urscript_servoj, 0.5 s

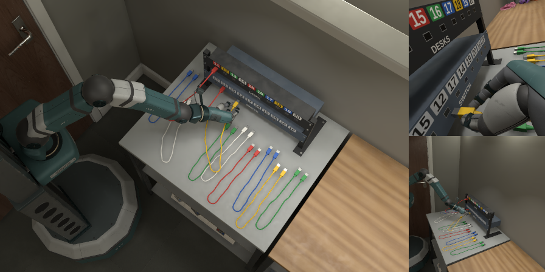R joints 31 47 95 -26 71, 706 -344 899, 83 17 -53, 17 -98 -4, 2, tips 16 35 124, 16 59 126, 7 45 63. Torso joints 573. Base. Camera 111 -866 2480, 25 29 -92, 75 -67 -1
servoj([0.5398, 0.8231, 1.6621, -0.4501, 1.2445])
rq_move(249)
set_thumb([0.016, 0.035, 0.124])
set_index([0.016, 0.059, 0.126])
set_middle([0.007, 0.045, 0.063])
set_torso([0.573])
set_base([0.000, 0.000, 0.0000])

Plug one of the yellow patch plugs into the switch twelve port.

servoj([0.5317, 0.8315, 1.6451, -0.4368, 1.2839])
rq_move(253)
set_thumb([0.017, 0.044, 0.122])
set_index([0.017, 0.050, 0.123])
set_base([0.000, 0.000, 0.0004])
